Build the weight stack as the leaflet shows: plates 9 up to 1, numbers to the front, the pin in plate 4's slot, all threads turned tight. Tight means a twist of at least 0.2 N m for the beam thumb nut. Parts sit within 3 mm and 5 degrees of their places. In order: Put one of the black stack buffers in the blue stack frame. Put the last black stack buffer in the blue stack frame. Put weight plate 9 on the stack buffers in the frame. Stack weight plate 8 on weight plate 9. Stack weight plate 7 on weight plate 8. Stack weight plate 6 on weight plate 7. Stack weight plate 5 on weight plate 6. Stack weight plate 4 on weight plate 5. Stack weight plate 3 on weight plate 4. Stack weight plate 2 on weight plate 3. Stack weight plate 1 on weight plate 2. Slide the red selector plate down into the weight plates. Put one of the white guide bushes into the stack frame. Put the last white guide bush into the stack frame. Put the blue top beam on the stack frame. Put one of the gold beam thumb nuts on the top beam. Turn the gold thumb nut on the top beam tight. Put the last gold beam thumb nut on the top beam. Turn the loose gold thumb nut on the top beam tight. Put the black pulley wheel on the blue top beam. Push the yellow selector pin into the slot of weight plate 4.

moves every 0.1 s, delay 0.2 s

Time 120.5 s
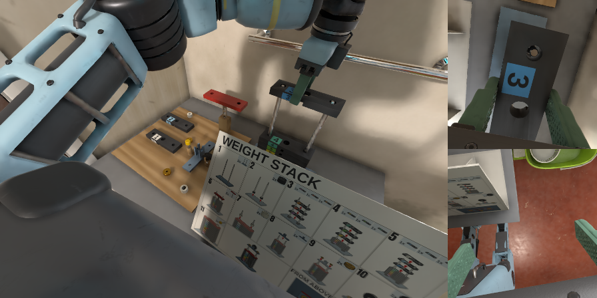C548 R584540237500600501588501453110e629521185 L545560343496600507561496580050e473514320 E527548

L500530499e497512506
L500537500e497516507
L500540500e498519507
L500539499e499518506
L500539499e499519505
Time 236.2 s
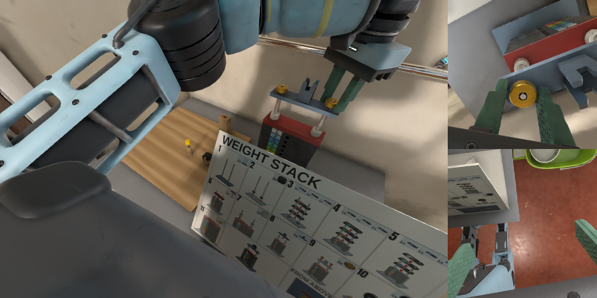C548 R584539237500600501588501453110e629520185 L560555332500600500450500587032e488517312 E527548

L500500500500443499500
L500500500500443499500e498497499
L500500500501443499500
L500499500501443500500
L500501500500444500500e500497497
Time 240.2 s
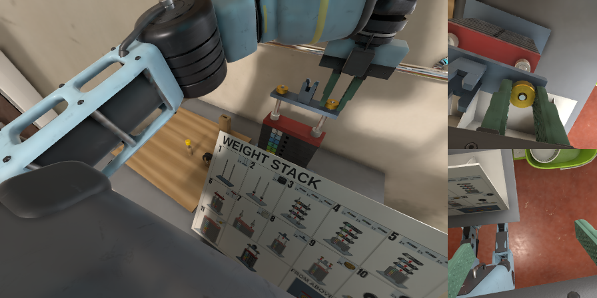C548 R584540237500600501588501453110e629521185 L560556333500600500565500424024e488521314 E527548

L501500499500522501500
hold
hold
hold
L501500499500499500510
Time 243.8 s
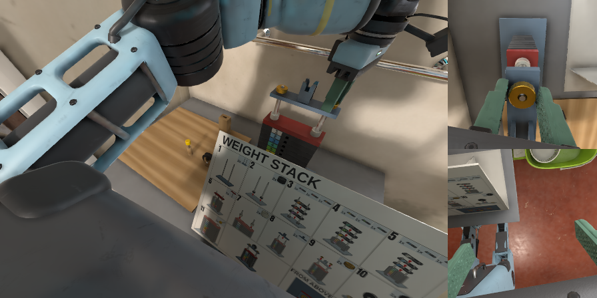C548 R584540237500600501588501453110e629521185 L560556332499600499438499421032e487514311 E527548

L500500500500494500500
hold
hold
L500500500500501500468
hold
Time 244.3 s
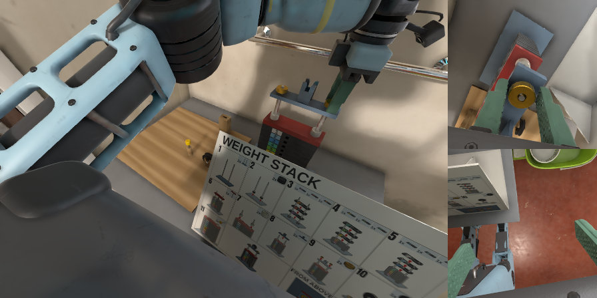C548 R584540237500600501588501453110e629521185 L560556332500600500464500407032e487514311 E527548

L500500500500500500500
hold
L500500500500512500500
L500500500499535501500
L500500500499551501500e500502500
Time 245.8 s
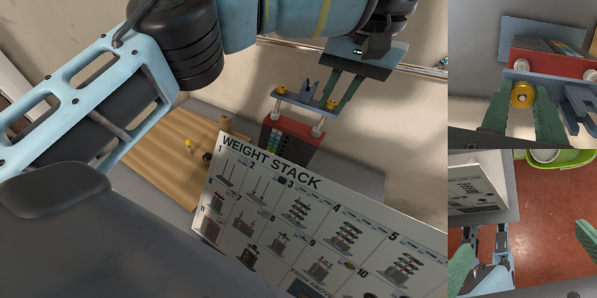C548 R584540237500600501588501453110e629521185 L560556332500600500440500580024e487517313 E527548

L501500500500556501500e501500499
L501500500499556501500
L501500499500557501500
L501500499500557501500
L501500499499557501500e504501499
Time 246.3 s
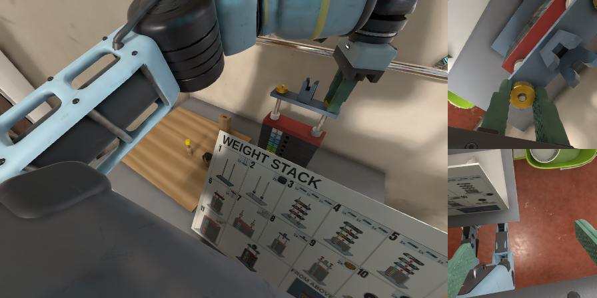C548 R584539237500600501588501453110e629521185 L559556332500600500541500591024e487518313 E527548

L501500499499556501500
L501500499499556501500
L501500499499556501500e501500498
L501500498499557501500
L501500498499557502500
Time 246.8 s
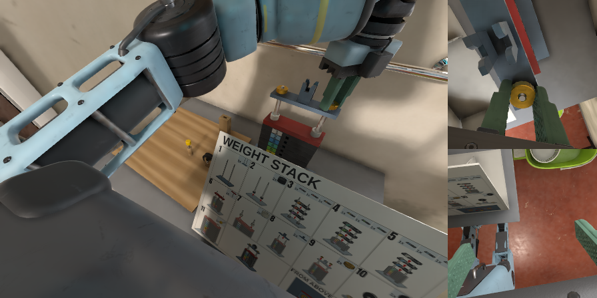C548 R584540237500600501588501453110e629521185 L560556332501600500600499499024e487519314 E527548

L501500498499557502500
L501500498500556501500e501499499
L500500499500556501500
L500500499500544501500
L500500499500522501500
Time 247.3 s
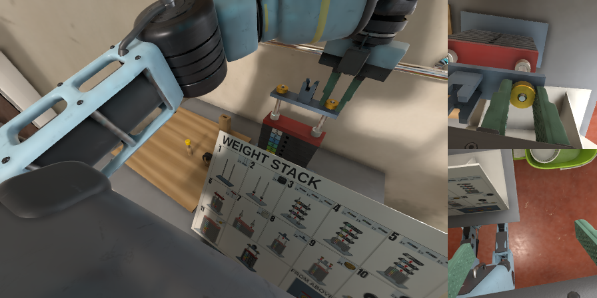C548 R584540237500600501588501453110e629521185 L560556332500600500551500414024e488520314 E527548

hold
hold
L500500499500500501510
L500500499500500501508
hold
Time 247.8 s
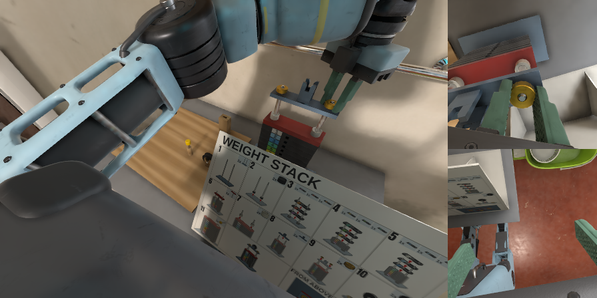C548 R584540237500600501588501453110e629521185 L560556332500600500541500409033e488521314 E527548

hold
L500500500500496500500
L500500500500476500500
L500500500501455500500
L500500500501446499500e500497500
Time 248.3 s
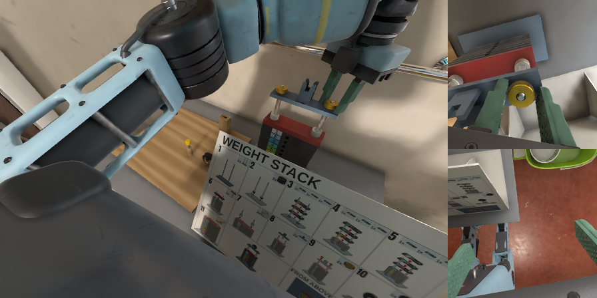C548 R584540237500600501588501453110e629521185 L560556332499600500561500421032e488521313 E527548

L500500500501444499500
L499500501500443499500
Re500500499 L500501500500443499500e500497499
L500500500501444499500
L500499500501444500500
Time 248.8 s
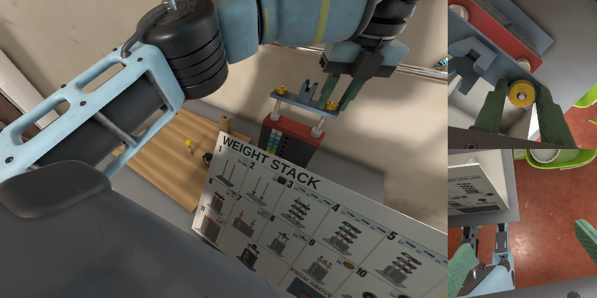C548 R584540237500600501588501453110e629521185 L560557332500600500599500514032e488520313 E527548

L500499500500443500500
L500500500500443499500e499498500
L500501500501444499500
L499500500501444500500e498495498
L500501500500444500500
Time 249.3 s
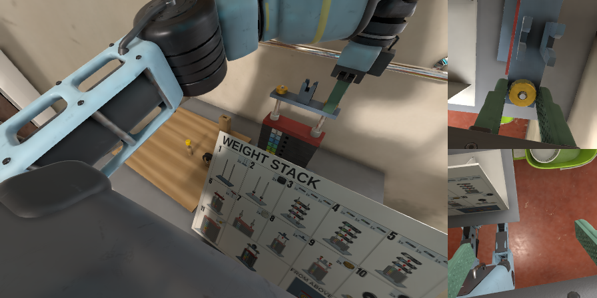C548 R584540237500600501588501453110e629521185 L560557332500600500537500593032e488519314 E527548

L500499500501443499500
L500499500501443499500
L500500500500444499500e498497499
L500500500500444499500
L500500500501444499500
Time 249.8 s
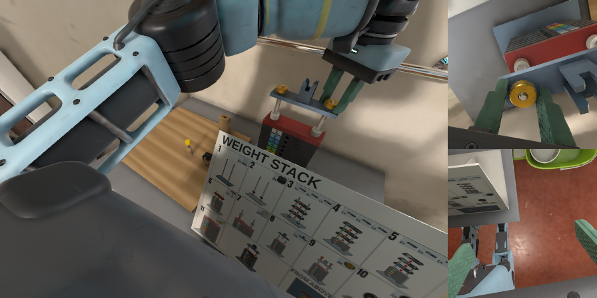C548 R584539237500600501588501453110e629521185 L560556332500600500445500584032e487517313 E527548

L500500500501444500500e500495497
L500500500500443499500
L500499500500443499500
L499501500500444499500
L500500500501444500500e500495497
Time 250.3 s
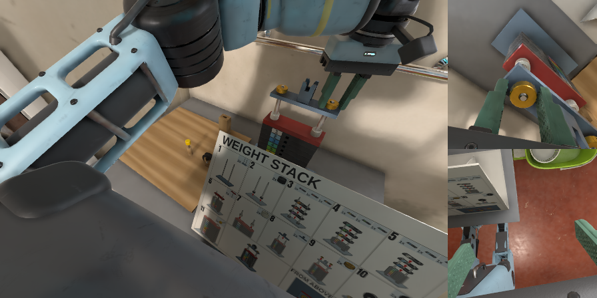C548 R584540237500600501588501453110e629521185 L560556332500600500400500493032e487516312 E527548

L500500500501443500500
L501500500501443499500
L500501501501448499500
L499500501500467499500
L500499500500488500500
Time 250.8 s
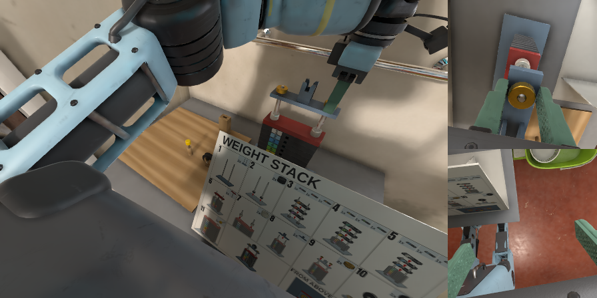C548 R584540237500600501588501453110e629521185 L560557332499600500455500411032e487515312 E527548

hold
hold
L500500500500500500468
hold
hold
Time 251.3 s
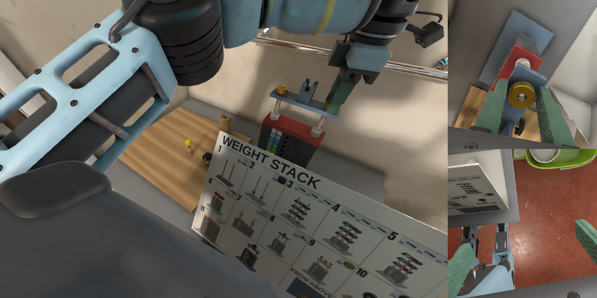C548 R584540237500600501588501453110e629521185 L560556332499600500465500406026e488514311 E527548

hold
L499500500500504500500
L499500500500524500500e499498501
L500500500499545500500
L500500500499554501500
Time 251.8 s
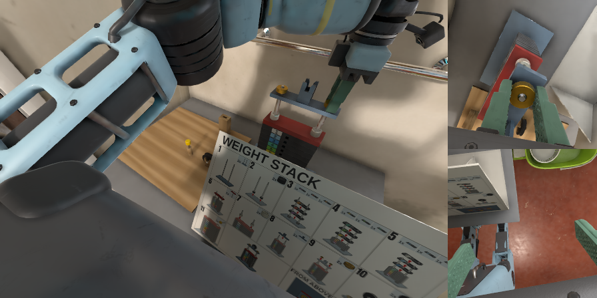C548 R584540237500600501588501453110e629521185 L560556332499600500451500413024e487514312 E527548

L500500500499556501500e500502500
L500500500499557501500
L500500500499557501500
L500500500499556502500
L500500500499556502500e504503499
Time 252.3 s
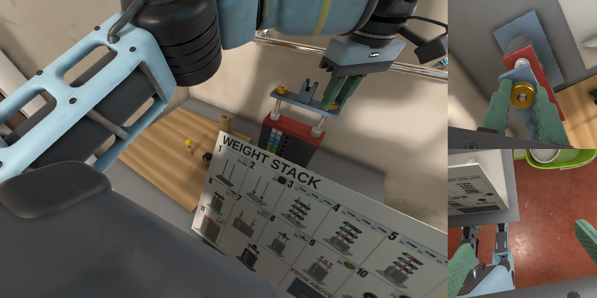C548 R584540237500600501588501453110e629521185 L560556332501600500400501498024e487516313 E527548

L501500500499556502500
L501500500500556501500
L501500500500557501500e502502500
L501500500500557501500
L501500500500557501500e502499499
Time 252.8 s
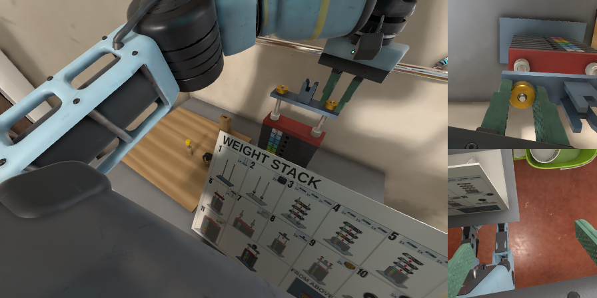C548 R584540237500600501588501453110e629521185 L560556332500600500458500591024e487518313 E527548

L501500500500557501500
L502500500500556501500
L502500499500556501500
L502500499499557501500e503501498
L502500499499557501500
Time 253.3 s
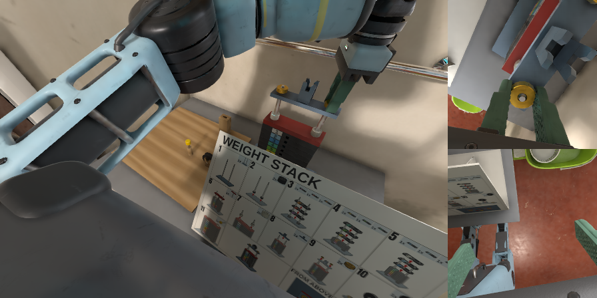C548 R584540237500600501588501453110e629521185 L560556332500600500559500581024e487519314 E527548

L501500499499556501500
L501500499499557501500
L501500498499557501500e501500498
L501500498499556501500
L501500498499557502500
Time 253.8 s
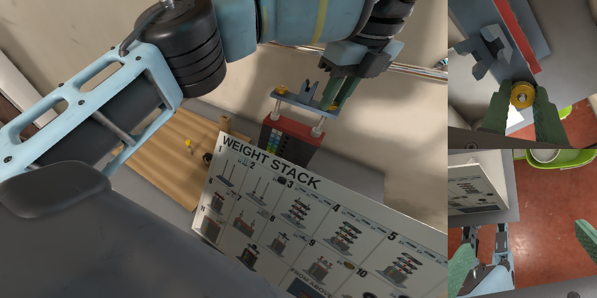C548 R584540237500600501588501453110e629521185 L560557333501600500600499499024e487520314 E527548

L501500498500557502500
L501500498500557501500e502501500
L500500498500553501500
L500500499500533501500
L500500499500512501500
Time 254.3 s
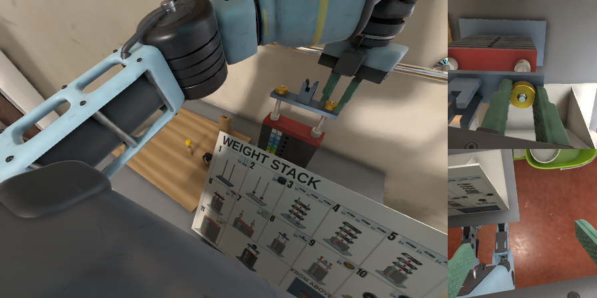C548 R584540237500600501588501453110e629521185 L560557333501600500550499414024e488522314 E527548

hold
hold
L500500499500500501510
L500500499500500501508
hold
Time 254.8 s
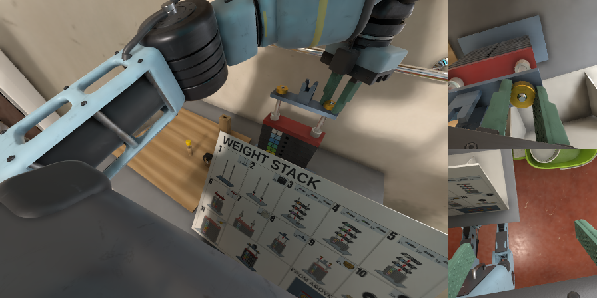C548 R584540237500600501588501453110e629521185 L560557333500600500541499409027e488522314 E527548

hold
L500500500500496500500
Re500500499 L500500500500476500500e500497499
L500500500500455500500
L500500500501445500500
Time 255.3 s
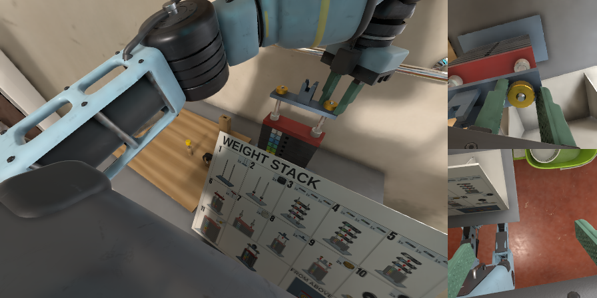C548 R584540237500600501588501453110e629521185 L560557332500600499554500416032e488521314 E527548

L500500500501443499500e500498500
L500501500501443499500
L499500500501442499500
L500500500500442499500e500496499
Re501502502 L500500501500443499500
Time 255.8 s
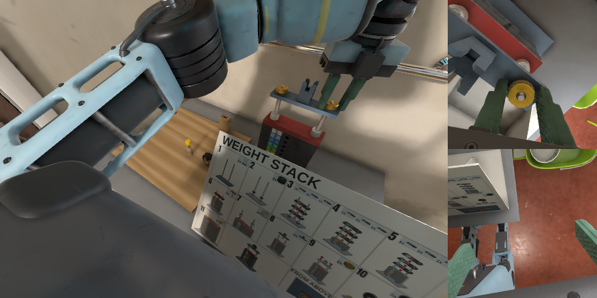C548 R584540237500600501588501453110e629521185 L560557332500600500599500516032e488521314 E527548

L500499500500443500500
L500501500500443500500
L500499500501443499500e499497500
L499500500501443499500
L500500500500443499500e499496499
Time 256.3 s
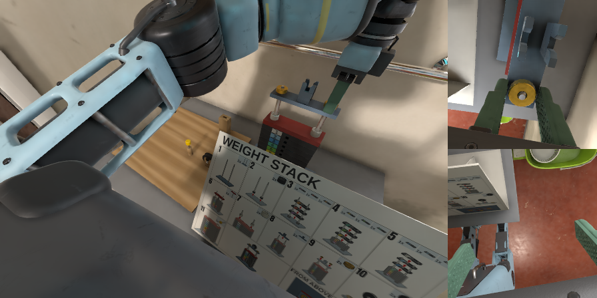C548 R584540237500600501588501453110e629521185 L560557332500600500534500594032e487519313 E527548

L500500500500443500500
L500500500500442500500
L500500500501443499500e498497500
L500500500501443499500
L500500500500443499500
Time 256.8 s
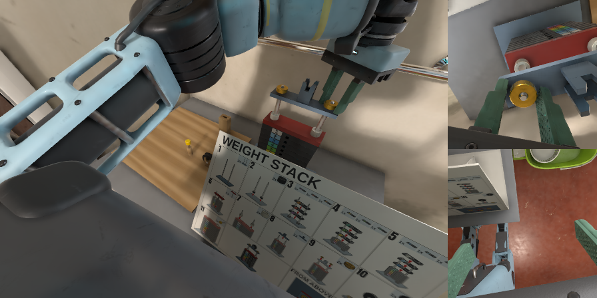C548 R584540237500600501588501453110e629521185 L560557332500600500442500581032e487517313 E527548

L500501500500443500500e499496497
L500500500501443500500
L500499500501443499500
L500500500500446499500
L500500500500466499500
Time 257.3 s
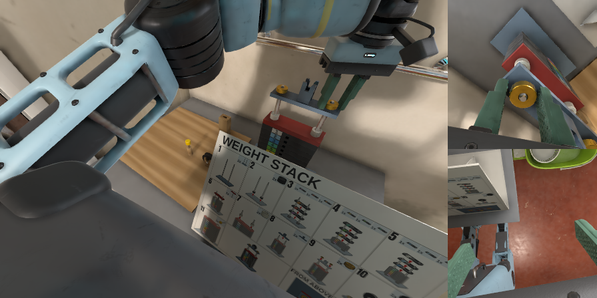C548 R584540237500600501588501453110e629521185 L560556332499600500401500488032e487516312 E527548

L500500500500488500500
hold
hold
L500500500500500500468
hold
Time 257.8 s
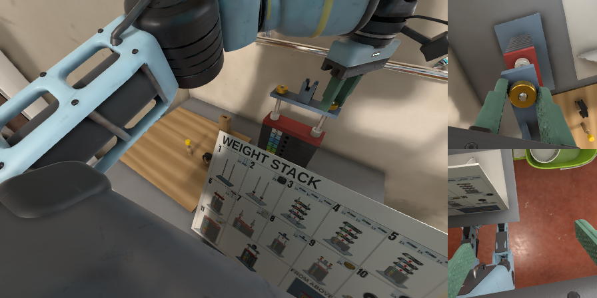C548 R584540237500600501588501453110e629521185 L560556332500600500409499459032e487516312 E527548

hold
hold
L500500500500504500500
L500500500500523500500e499498500
L500500500500544500500
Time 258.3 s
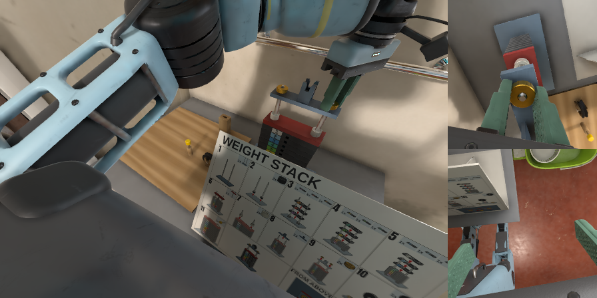C548 R584540237500600501588501453110e629521185 L560556332499600500406499465024e487516312 E527548

L501500500500554501500
L501500500499555501500
L501500500499555501500e501501499
L500500500499555501500
L500500500500555501500
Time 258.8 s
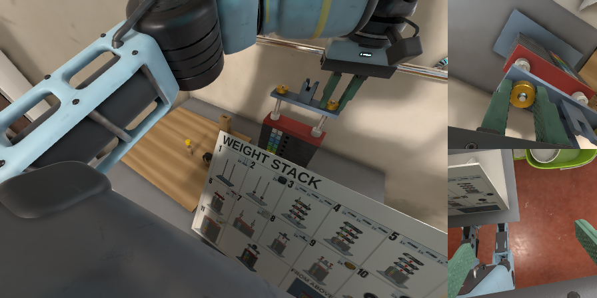C548 R584539237500600501588501453110e629521185 L560556332500600500414500551024e487517313 E527548

L501500500500555501500
L501500499500555502500e503502498
L501500499500556502500
L501500499500555501500
L501500499499555501500e501499498
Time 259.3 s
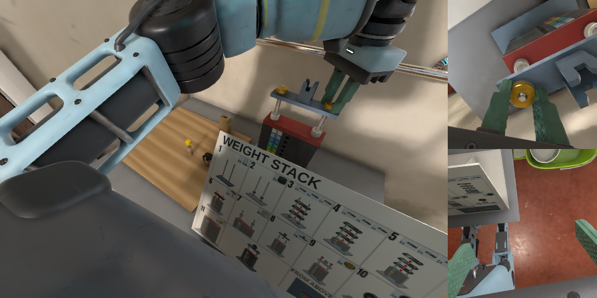C548 R584540237500600501588501453110e629521185 L560557332500600500499500600024e487519313 E527548

L501500499499556501500
L501500499499556501500
L501500499499555501500
L501500499499555501500
L501500499499555501500e502500499
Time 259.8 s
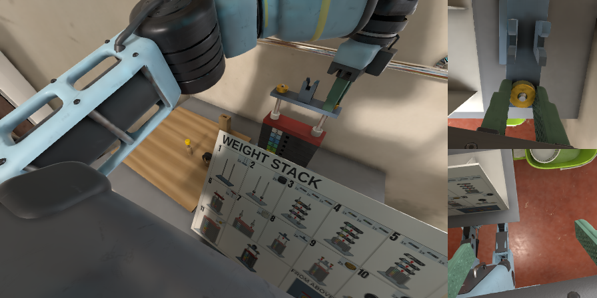C548 R584539236500600501588501453110e629521185 L560556332500600500585500552024e487519313 E527548

L501500499499552501500
L501500499499533501500
hold
hold
hold
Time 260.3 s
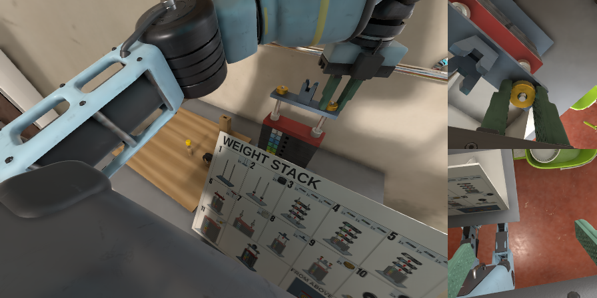C548 R584540237500600501588501453110e629521185 L560557333500600500599500486024e488521314 E527548

L501500499500510500500
L501500499500517500500
L501500499500513500500
L501500499500506500500
hold
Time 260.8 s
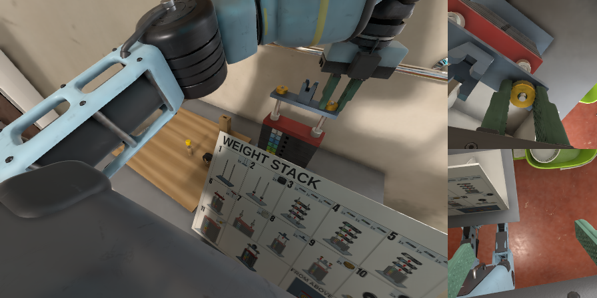C548 R584540237500600501588501453110e629521185 L560557332500600500596500472024e488521314 E527548

hold
L501500499500502500518
hold
hold
hold
L500489500
